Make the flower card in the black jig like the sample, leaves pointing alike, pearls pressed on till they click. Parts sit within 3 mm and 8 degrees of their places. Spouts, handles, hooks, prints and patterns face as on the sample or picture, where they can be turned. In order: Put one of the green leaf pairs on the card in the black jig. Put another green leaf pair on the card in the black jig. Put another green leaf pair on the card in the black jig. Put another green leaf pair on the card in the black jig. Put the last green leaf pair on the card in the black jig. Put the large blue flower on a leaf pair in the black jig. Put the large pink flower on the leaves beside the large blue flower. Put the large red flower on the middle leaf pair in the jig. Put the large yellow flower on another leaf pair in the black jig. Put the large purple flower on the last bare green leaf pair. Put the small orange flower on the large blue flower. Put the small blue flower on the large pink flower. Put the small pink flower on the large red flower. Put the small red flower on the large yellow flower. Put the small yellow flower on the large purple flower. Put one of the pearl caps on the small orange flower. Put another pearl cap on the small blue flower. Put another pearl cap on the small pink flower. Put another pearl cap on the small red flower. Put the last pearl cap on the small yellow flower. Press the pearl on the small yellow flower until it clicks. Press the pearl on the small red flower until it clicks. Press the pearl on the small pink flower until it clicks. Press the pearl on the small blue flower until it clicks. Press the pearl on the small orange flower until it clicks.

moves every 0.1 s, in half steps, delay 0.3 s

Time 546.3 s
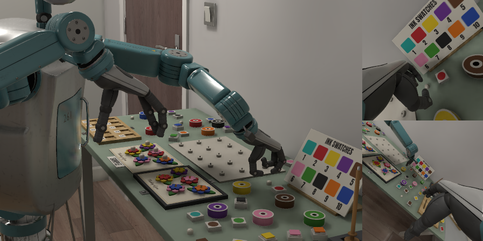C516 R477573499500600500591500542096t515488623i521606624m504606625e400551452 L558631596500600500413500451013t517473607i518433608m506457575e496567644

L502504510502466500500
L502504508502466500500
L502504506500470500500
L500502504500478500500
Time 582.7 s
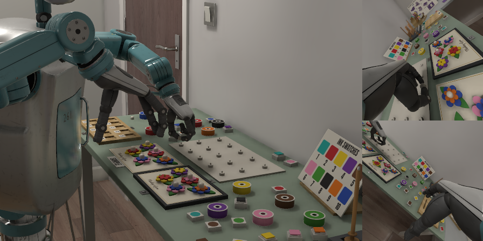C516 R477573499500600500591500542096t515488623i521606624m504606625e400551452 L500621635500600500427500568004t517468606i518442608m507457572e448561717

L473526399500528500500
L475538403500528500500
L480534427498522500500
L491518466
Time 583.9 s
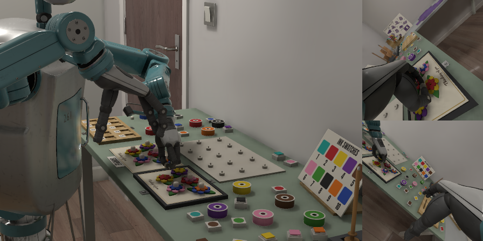C516 R477573499500600500591500542096t515488623i521606624m504606625e400551452 L492629601500600500453500588004t517468606i518442608m507457572e476575695

hold
hold
hold
L500504500
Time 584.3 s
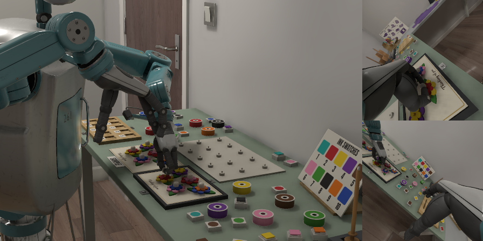C516 R477573499500600500591500542096t515488623i521606624m504606625e400551452 L490631598500600500458499591004t517468606i518442608m507457572e478576692

L498508500
L498510500
L500508498
L500506498
L500506500498502498500
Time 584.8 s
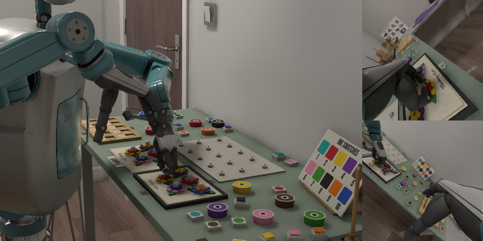C516 R477573499500600500591500542096t515488623i521606624m504606625e400551452 L490631598500600500458500591004t517468606i518442608m507457572e478576692

L500506500
L500506500500500500500
hold
hold
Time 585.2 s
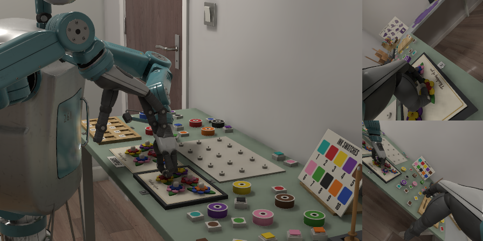C516 R477573499500600500591500542096t515488623i521606624m504606625e400551452 L490633597500600500459500591004t517468606i518442608m507457572e477577692

hold
hold
Li500501500
Lt500501500i500499500
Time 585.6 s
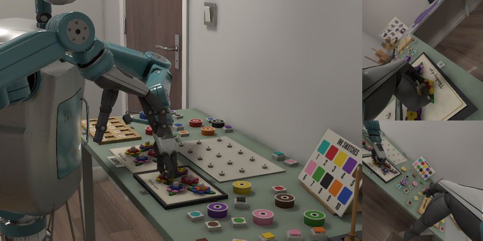C516 R477573499500600500591500542096t515488623i521606624m504606625e400551452 L490634597500600500459500591004t517468606i518442608m507457572e477577692

Lt500502500i500498500
Lt500503500i500497500
Lt500504500i500497500
Li499494500m500500501
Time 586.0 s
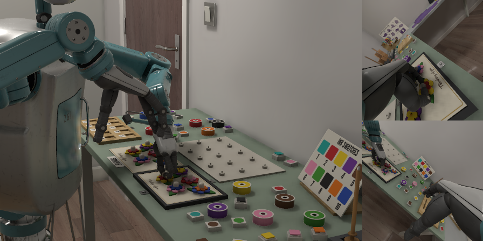C516 R477573499500600500591500542096t515488623i521606624m504606625e400551452 L490634597500600500459500591004t517468606i518441608m507457572e477577692

hold
Lm500500502
hold
L500498502
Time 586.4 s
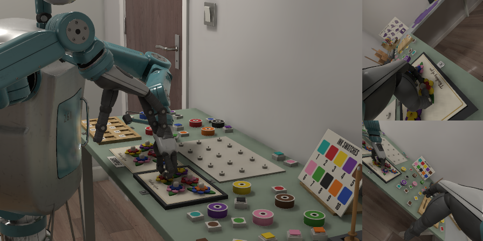C516 R477573499500600500591500542096t515488623i521606624m504606625e400551452 L490634597500600500459500591010t517472606i518437608m507457572e477577692

L500492502
L500486500
L500482500
L502472506500494500500
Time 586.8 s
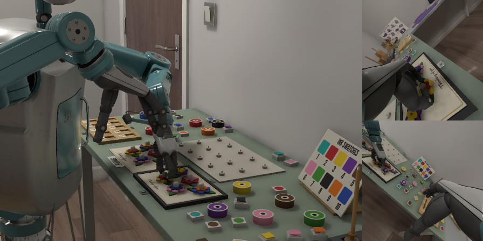C516 R477573499500600500591500542096t515488623i521606624m504606625e400551452 L490633597500600500459500591013t517473606i517434608m507457574e477577692

L507458518502486500500
L515454539502476502500
L522460561502468502500
L525472579504462502500
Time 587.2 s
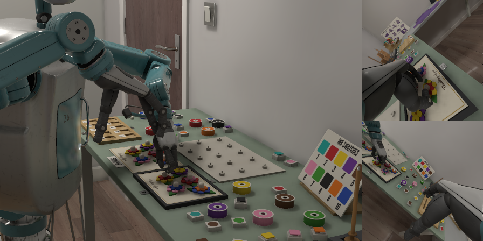C516 R477573499500600500591500542096t515488623i521606624m504606625e400551452 L491628598500600500456500590013t517473606i517434608m507457574e477575693

L529486587504462502500
L529496591504462502500e444470552
L529498591504462502500
L527498589506462502500
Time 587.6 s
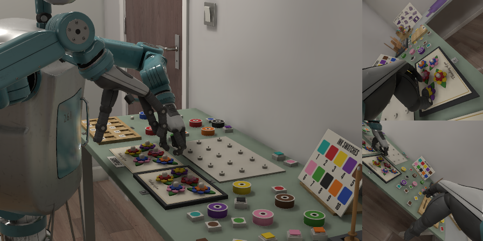C516 R477573500500600500591500542096t515488623i521606624m504606625e400551452 L495621612499600502436498577013t517473606i517434608m507457574e472570701

L527500589506462502500
L525502587504462500500
L521502587504460500500
L519500587504460502500
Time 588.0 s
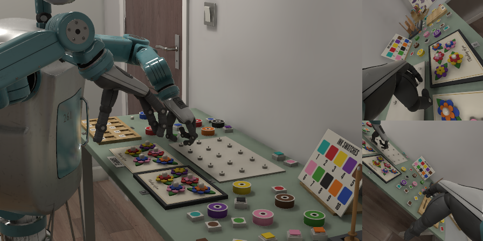C516 R477573499500600500591500542096t515488623i521606624m504606625e400551452 L501621631496600504418494557013t517473606i517434608m507457574e460564711

L519500587504462502500
L515500585506462502500
L511500582506462502500
L509500582504462500500
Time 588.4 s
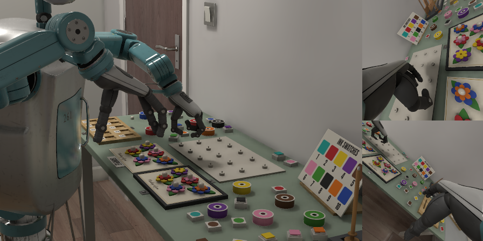C516 R477573499500600500591500542096t515488623i521606624m504606625e400551452 L505621649494600505405492531013t517473606i517434608m507457574e449561717

L507500582504462500500
L503500580504462502500
L499500578504462502500
L495500576504462502500
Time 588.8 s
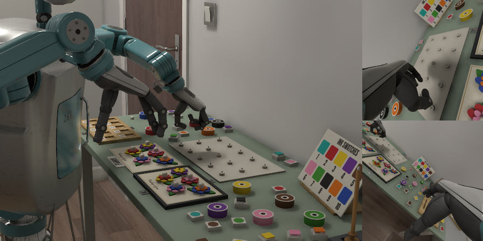C516 R477573499500600500591500542096t515488623i521606624m504606625e400551452 L507621667491599506400491503013t517473606i517434608m507457574e441557720

L493500576504462502500
L489502574506460502500
L486502572506460502500
L482500571504462502500
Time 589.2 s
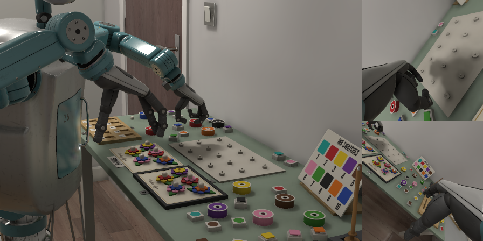C516 R477573499500600500591500542096t515488623i521606624m504606625e400551452 L507621683488599505404490476013t517473606i517434608m507457574e434555721

L478498571504462502500
L474500569504462502500
L472502567504462502500e474494503
L468502565504462502500e476500501
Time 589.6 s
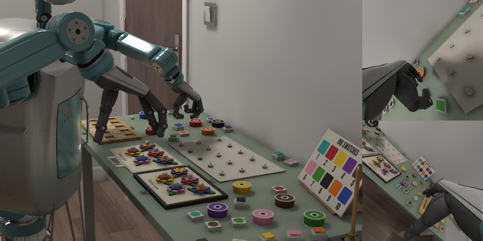C516 R477573499500600500591500542096t515488623i521606624m504606625e400551452 L503621698485599504415489449013t517473606i517434608m507457574e429552722

L464500565504462502500
L460500563506462502500
L458500563506462502500
L456500561504462502500
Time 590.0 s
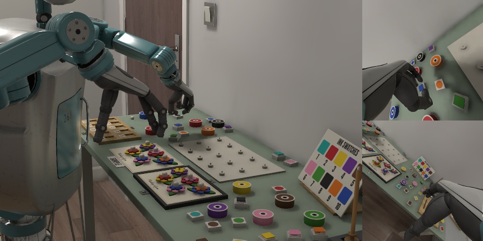C516 R477573499500600500591500542096t515488623i521606624m504606625e400551452 L497621712483599502432490427013t517473606i517434608m507457574e424551722

L452500560504462502500
L448500558504462502500
L446500558504462502500
L444500556504462502500
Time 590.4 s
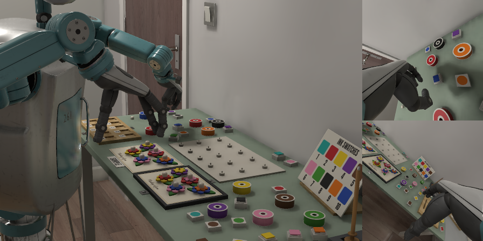C516 R477573499500600500591500542096t515488623i521606624m504606625e400551452 L488621725481598500455491411013t517473606i517434608m507457574e419549722

L442500556504460502500
L440500554504460502500
L438500554504462502500
L436506554504462502500e476496495
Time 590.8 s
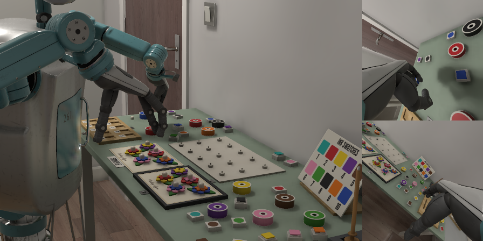C516 R477573499500600500591500542096t515488623i521606624m504606625e400551452 L476621737480598497481493402013t517473606i517434608m507457574e413546721

L434516554506462502500e480504497
L451516542504470502500e486500498
L475508521
hold
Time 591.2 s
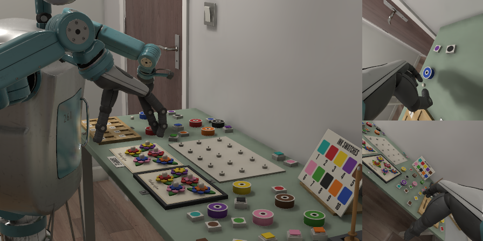C516 R477573499500600500591500542096t515488623i521606624m504606625e400552452 L463622749480598494510496401013t517473606i517434608m507457574e408544720

hold
L500500500
L496504504500498500500
L475520517502484500500
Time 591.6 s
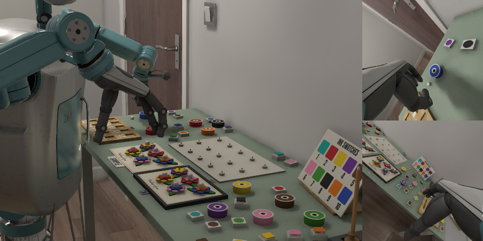C516 R477573499500600500591500542096t515488623i521606624m504606625e400552452 L458623753480598493520497402013t517473606i517434608m507457574e406545720

L455536532504470500500
L455538534504468502500
L469530525504474502500
L486516512502486500500
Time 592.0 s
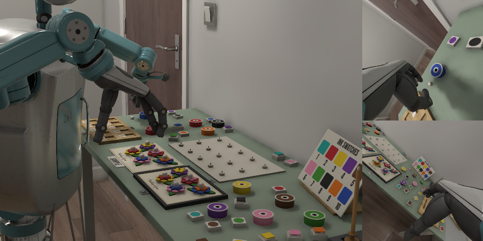C516 R477573499500600500591500542096t515488623i521606624m504606625e400552452 L455626755481598493527498404013t517473606i517434608m507457574e407545720

hold
L498500500
hold
hold
